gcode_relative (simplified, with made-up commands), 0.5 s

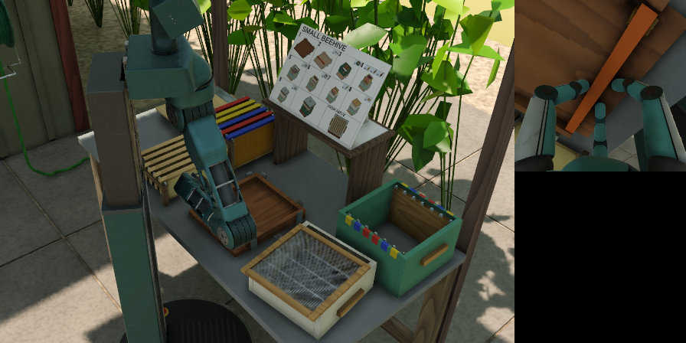R 154 105 39, 17 11 -98, -83 -51 -20, 41, tips 0 -28 152, 25 15 153, -25 15 152. Base. Camera 72 -1353 1360, 11 79 -61, 99 -13 1

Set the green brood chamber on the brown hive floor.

G91 G1 X-0.2 Y0.2 Z42.3 A0.1 B-0.1 C0.0 S41.7
